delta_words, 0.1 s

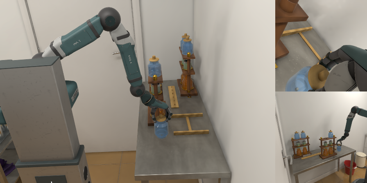R 62 737 1164, 0 100 0, 98 0 21, 45, tips 15 16 124, 24 77 126, 6 76 125. Base. Camera 847, -4 43 90, 100 9 0

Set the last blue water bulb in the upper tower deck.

R right 4 up 14 away 4 tipaway 0 close 15t501514498i499492499m500492498
